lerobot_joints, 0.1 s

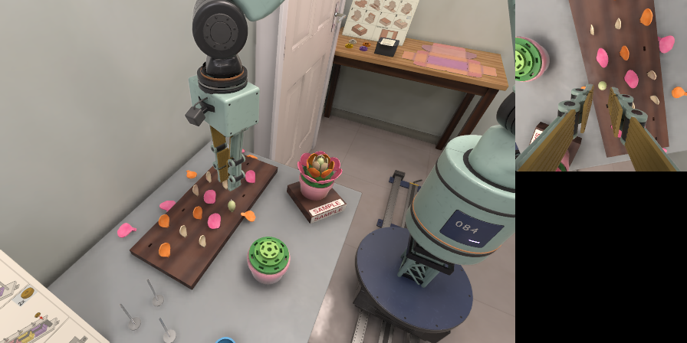R joints 53 35 98 0 48 -33, 503 -627 159, 0 0 -100, -34 -94 0, 27. Torso joints 66. Camera 907 -343 636, -65 -33 -68, -48 88 3
{"j1.pos": 53.0, "j2.pos": 34.9, "j3.pos": 97.6, "j4.pos": 0.1, "j5.pos": 47.6, "j6.pos": -33.4, "grip.pos": 15, "t1.pos": 66.3}

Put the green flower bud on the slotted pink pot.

{"j1.pos": 53.0, "j2.pos": 34.8, "j3.pos": 97.5, "j4.pos": 0.1, "j5.pos": 47.8, "j6.pos": -33.4, "grip.pos": 15, "t1.pos": 41.3}
